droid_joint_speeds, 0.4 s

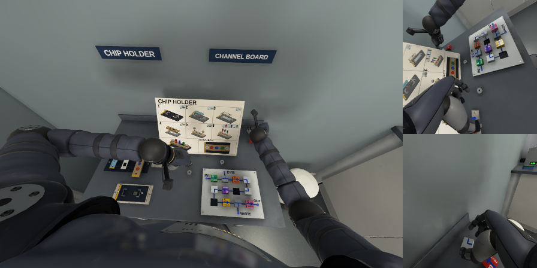R joints 26 13 -33 76 -19 -59 114, 677 -178 65, 56 31 -76, 48 -87 0, 29, tips 15 17 125, 15 77 126, 6 44 74, -10 40 66, -21 39 60. L joints 52 58 -87 139 38 -71 28, 319 158 131, -5 29 -96, -57 78 27, 47, tips 15 -4 124, 15 -89 125, 6 -44 74, -10 -41 66, -22 -39 60. Torso joints 847. Base. Head 12 54. Camera 121 15 698, 57 12 -81, 21 -98 0

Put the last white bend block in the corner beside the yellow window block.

[-0.01, -0.01, -0.01, -0.05, -0.02, 0.04, 0.03, 0.71, 0.000, 0.000, 0.000, 0.000, 0.000, 0.000, 0.000, 0.000, 0.000, 0.000, 0.000, 0.000, 0.000, 0.000, 0.000, 0.00, 0.00, 0.00, 0.00, 0.00, 0.00, 0.00, 0.51, 0.000, 0.000, 0.000, 0.000, 0.000, 0.000, 0.000, 0.000, 0.000, 0.000, 0.000, 0.000, 0.000, 0.000, 0.000, 0.000, 0.000, 0.000, 0.000, 0.00, 0.00]
